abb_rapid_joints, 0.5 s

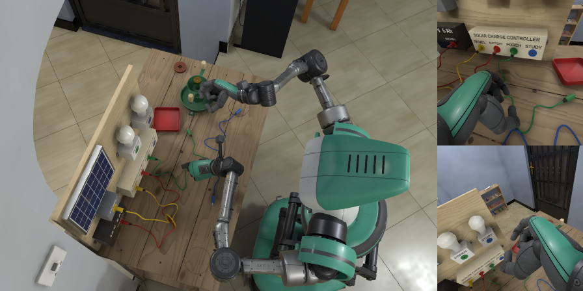R joints 128 53 -73 115 -117 87 -54, 579 -140 359, 61 54 -59, 66 -75 0, 13, tips 18 27 106, 17 67 108, 6 44 74, -10 40 66, -21 39 59. L joints 103 22 -91 106 40 -83 132, 581 -57 55, 30 -44 -84, -83 -55 -1, 13, tips 17 -27 106, 17 -67 108, 7 -44 74, -10 -40 66, -21 -39 59. Torso joints 143. Base. Camera 382 490 1423, 9 -42 -90, -96 -28 4
T_ROB_R: MoveAbsJ [128.1,53.5,-73.2,115.1,-117.5,86.8,-53.6], vmax, fine, tool0;
T_ROB_R: g_MoveTo 13.1;
T_ROB_R: Set_thumb [17.5,27.3,106.3];
T_ROB_R: Set_index [17.2,67.1,107.8];
T_ROB_R: Set_middle [6.2,43.7,74.1];
T_ROB_R: Set_ring [-10.0,40.4,65.7];
T_ROB_R: Set_little [-21.4,38.7,59.3];
T_ROB_L: MoveAbsJ [103.3,22.5,-91.0,106.5,40.2,-83.5,131.8], vmax, fine, tool0;
T_ROB_L: g_MoveTo 13.5;
T_ROB_L: Set_thumb [17.3,-26.9,105.9];
T_ROB_L: Set_index [17.3,-66.9,107.6];
T_ROB_L: Set_middle [6.7,-43.9,73.9];
T_ROB_L: Set_ring [-9.6,-40.3,65.7];
T_ROB_L: Set_little [-21.1,-39.3,59.4];
Set_torso [143.4];
Set_base [0.0,0.0,0.0];

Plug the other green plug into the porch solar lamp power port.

T_ROB_R: MoveAbsJ [128.0,53.7,-73.3,115.2,-117.5,86.7,-53.8], vmax, fine, tool0;
T_ROB_R: g_MoveTo 12.9;
T_ROB_R: Set_index [17.1,66.7,107.7];
T_ROB_R: Set_middle [6.2,43.7,73.8];
T_ROB_R: Set_ring [-10.1,40.3,65.8];
T_ROB_R: Set_little [-21.1,38.6,59.2];
T_ROB_L: MoveAbsJ [103.3,22.2,-91.0,106.1,40.3,-83.5,131.7], vmax, fine, tool0;
T_ROB_L: g_MoveTo 13.9;
T_ROB_L: Set_thumb [17.2,-27.3,106.0];
T_ROB_L: Set_index [17.1,-66.9,107.6];
T_ROB_L: Set_middle [6.7,-43.9,73.4];
T_ROB_L: Set_ring [-9.7,-40.3,65.1];
T_ROB_L: Set_little [-20.9,-39.3,59.5];
Set_base [8.0,-60.9,2.5];
